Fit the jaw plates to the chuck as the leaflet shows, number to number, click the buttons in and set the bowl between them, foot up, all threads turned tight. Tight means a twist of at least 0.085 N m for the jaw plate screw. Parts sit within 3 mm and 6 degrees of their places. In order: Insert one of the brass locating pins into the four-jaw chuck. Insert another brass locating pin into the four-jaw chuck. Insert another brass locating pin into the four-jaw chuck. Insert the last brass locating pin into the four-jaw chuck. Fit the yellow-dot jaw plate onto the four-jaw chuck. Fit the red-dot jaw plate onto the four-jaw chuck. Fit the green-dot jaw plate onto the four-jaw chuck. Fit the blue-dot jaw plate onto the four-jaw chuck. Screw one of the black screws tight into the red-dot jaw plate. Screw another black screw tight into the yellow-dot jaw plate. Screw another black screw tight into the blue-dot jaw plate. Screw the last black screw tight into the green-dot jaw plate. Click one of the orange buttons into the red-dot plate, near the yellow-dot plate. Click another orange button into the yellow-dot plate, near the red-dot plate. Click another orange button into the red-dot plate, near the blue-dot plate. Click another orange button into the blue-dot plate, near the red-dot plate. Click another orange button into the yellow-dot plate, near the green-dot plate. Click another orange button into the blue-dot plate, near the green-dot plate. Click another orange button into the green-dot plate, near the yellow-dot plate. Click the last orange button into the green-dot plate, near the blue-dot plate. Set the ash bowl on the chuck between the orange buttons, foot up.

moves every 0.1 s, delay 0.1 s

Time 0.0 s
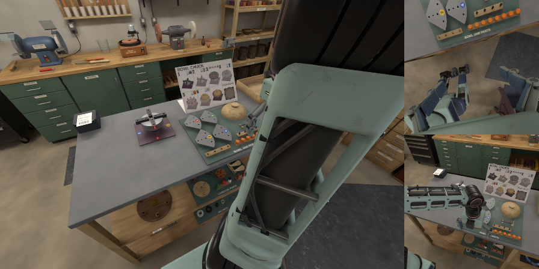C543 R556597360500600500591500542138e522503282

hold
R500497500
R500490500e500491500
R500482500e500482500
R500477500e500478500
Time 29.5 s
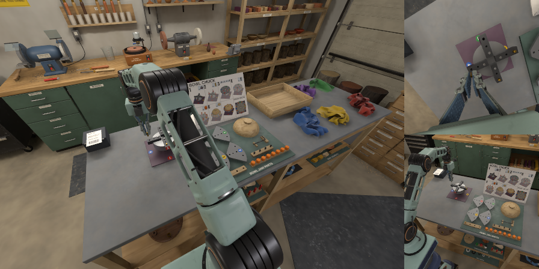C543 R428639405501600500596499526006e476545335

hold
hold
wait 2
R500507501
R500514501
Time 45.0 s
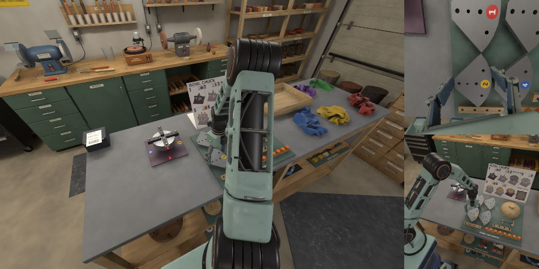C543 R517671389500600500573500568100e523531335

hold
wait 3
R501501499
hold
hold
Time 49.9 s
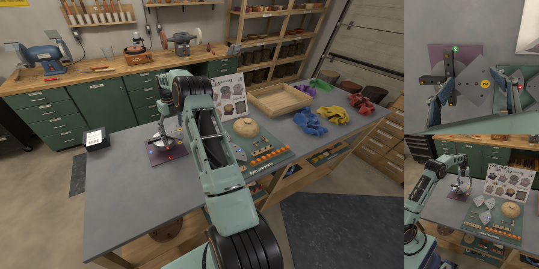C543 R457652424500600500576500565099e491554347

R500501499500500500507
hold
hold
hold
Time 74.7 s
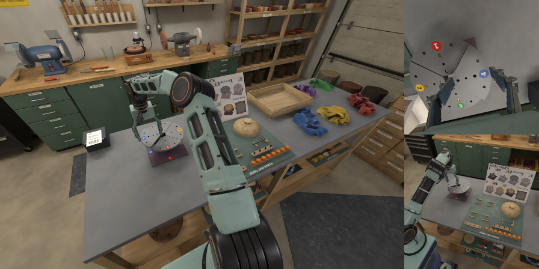C543 R430649406500600500409500459098e491554347

R500505500
hold
hold
hold
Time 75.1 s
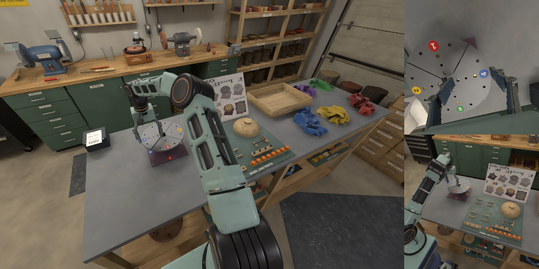C543 R430651406500600500409500459098e491555347

R500501500
R500503500
R500503500
R500501500500500500510
R500501500500500500507
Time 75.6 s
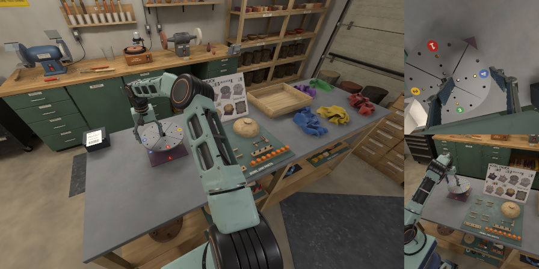C543 R430652406500600500409500459098e491555348

hold
hold
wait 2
R500489500
R502479500500501500460
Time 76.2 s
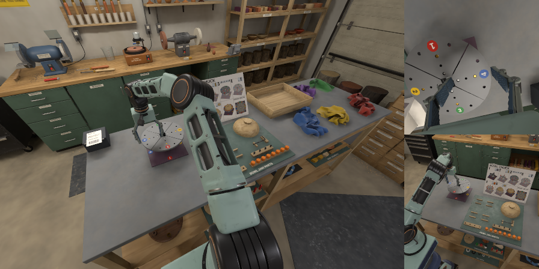C543 R430652406500600500409500459105e491556348

R515478500500510500460
R530485500500521500460e523481497
R546493502500532500460e531478495
R557498501499540500460
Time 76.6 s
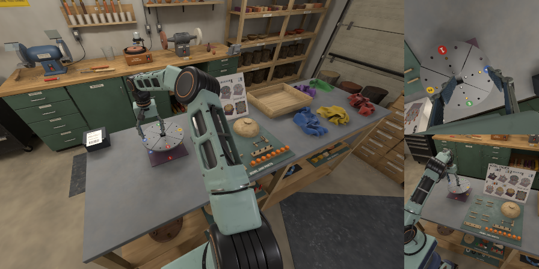C543 R436644406500600501404500473083e496549346

R562501501499543500460
R564501501500545500470
R563501501500545500500
R564502501499546500500
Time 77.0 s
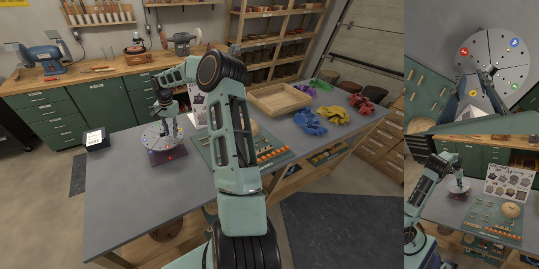C543 R462644406500600501406500535026e510538341

R564504502499546500500
R562507502500544500500
R563508502500545499500
R562508501499544500500
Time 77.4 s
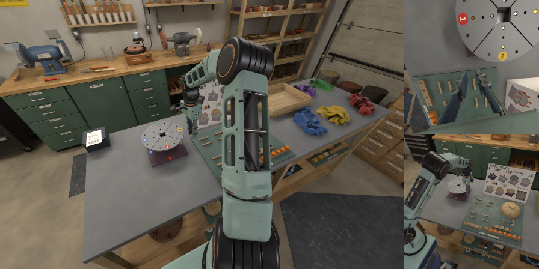C543 R490645407500600500451499587025e520531336

R563510502499545500500
R563510502500544500500
R562510502500544499500
R563509501500545499500
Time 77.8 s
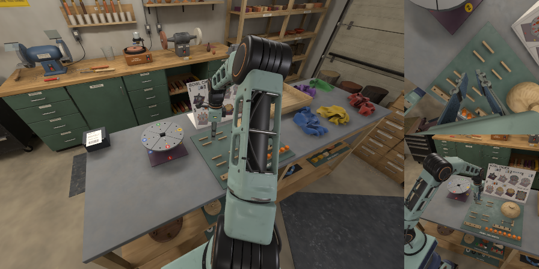C543 R517649407499600500515500599024e527531334

R563509502500545500500
R562509502500544500500
R563510502500545500500
R563510502500545500500
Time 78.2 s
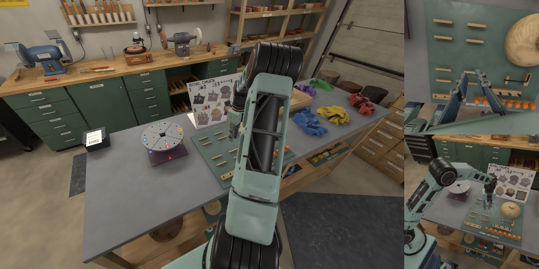C543 R544653408500600500574501567025e534534335

R564510501500545499500
R563509501500545499500
R561509502500544500500
R557509502500541500500
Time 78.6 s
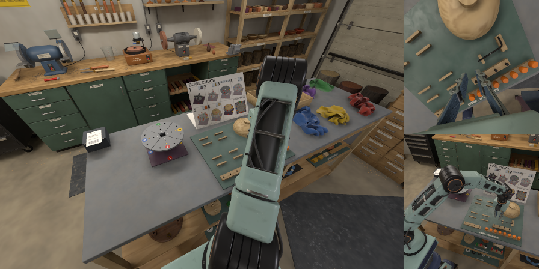C543 R572658408500600500600500505025e542541339

R551508501500536499500
R541506501501529499500
R528504501501520499500
R518503501500513500500
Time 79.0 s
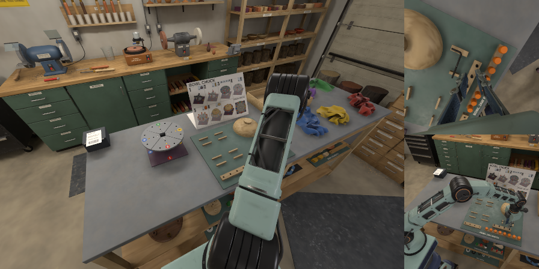C543 R594661408500600500588500453025e550552342

R509501501500506500500
R503500500
hold
hold
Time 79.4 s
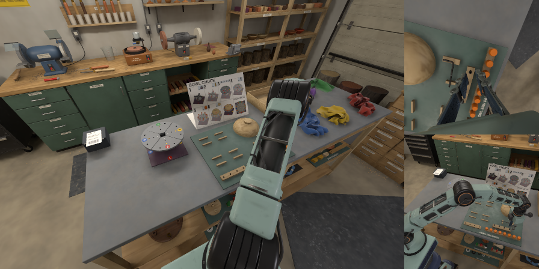C543 R599662408499600500582500443025e553555343

hold
hold
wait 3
R499507501
R497514502
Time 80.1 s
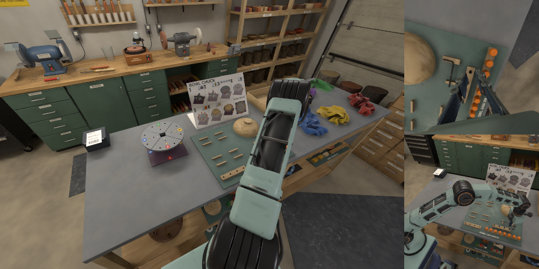C543 R599662408500600500582500443025e553555343

R497517502
R499513502
R500507500
R500503500
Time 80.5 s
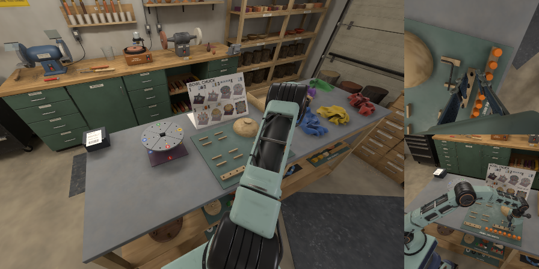C543 R598667409500600500582500443025e553558344

R500500500
R500500500500500500476
hold
hold
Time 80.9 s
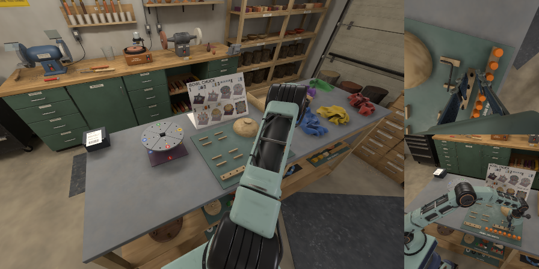C543 R598668409500600500582500443023e553559344

hold
hold
hold
hold
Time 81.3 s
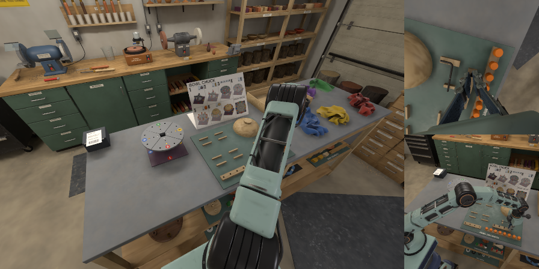C543 R598668409500600500582500443008e553559344

hold
R500488500
R498477500500499499500
R485472499500491499500
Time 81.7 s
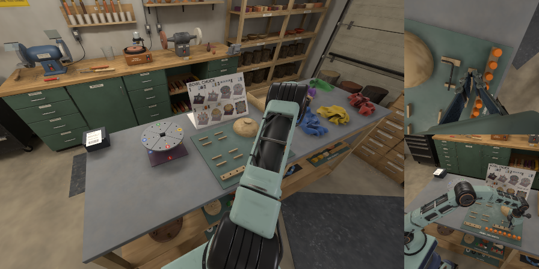C543 R598665409500600500582500443008e553558344

R470475498500480500500
R454481497500468500500
R442487496499460500500
R436490496499456500500
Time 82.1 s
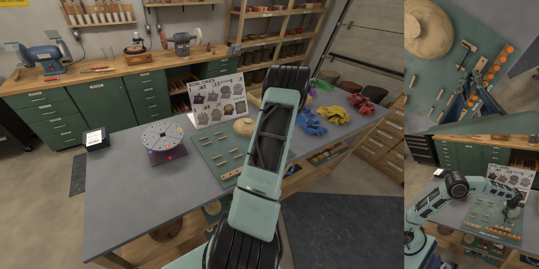C543 R583655408500600501597500476008e546545340

R434490496499455500500
R434490496500455500500
R435490496500455500500
R434490496499455500500
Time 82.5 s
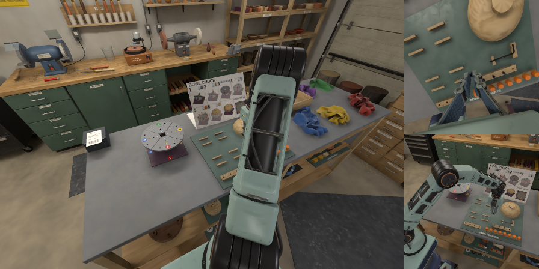C543 R554651407501600501590499543008e536534335

R435490496499456500500
R435490496499455501500
R436490496499455501500
R435490496500455500500
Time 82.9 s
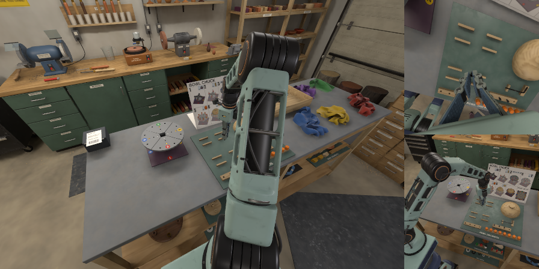C543 R526647405500600500544500590008e528528332

R435490496500455500500
R435490496500455500500
R435490497499455501500
R435491496499456500500
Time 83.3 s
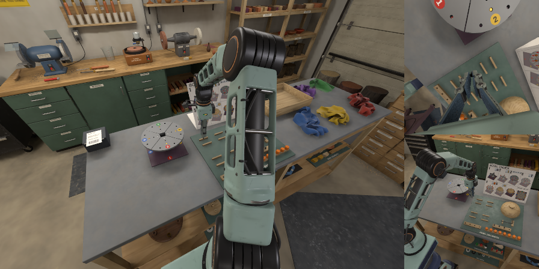C543 R497642404501600500477500597008e521527331

R435491496500455500500
R436493496500456501500
R438494497500457501500
R446496498500463500500
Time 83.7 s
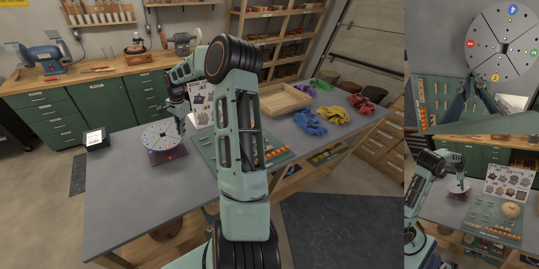C543 R469639403500600500421501562008e513530335

R454496497500469500500
R468498498500478501500e491510508
R480498499500486501500e496507506
R492499500500493501500
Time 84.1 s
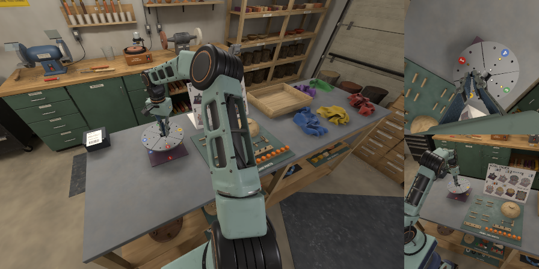C543 R451638402501600500403501524008e505536339

hold
hold
R500500500
hold
hold
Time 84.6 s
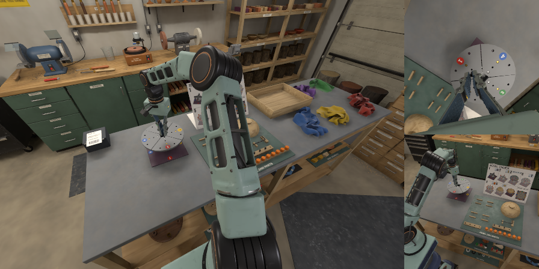C543 R450638402500600500402500521008e505537340

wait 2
R500509500
R500517500
R500518500
R500513500
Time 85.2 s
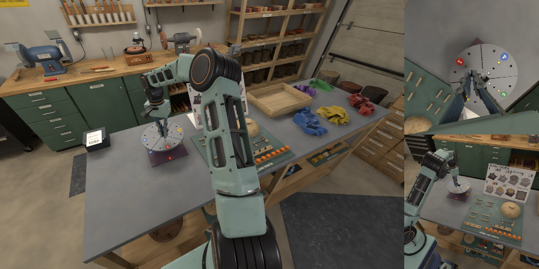C543 R450641402500600500402500521008e505539341

hold
R500502500
hold
hold
R500506500
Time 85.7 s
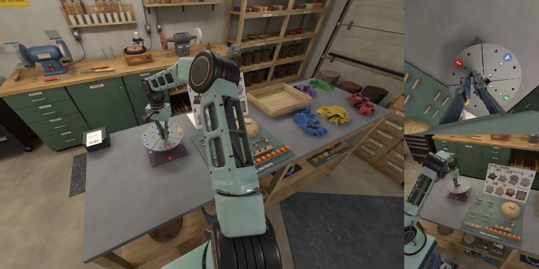C543 R450645402500600500402500521008e504540342

R500511500
R499509500
R500503500501502500500
R501502500500513502500
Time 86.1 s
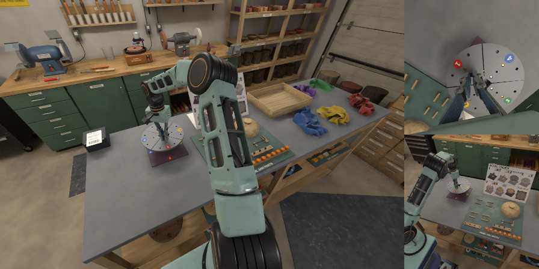C543 R450648401501600500402501521008e504541342

R500502500500525501500
R500502500500540500500
R500502500500553500500
R500502500500558500500
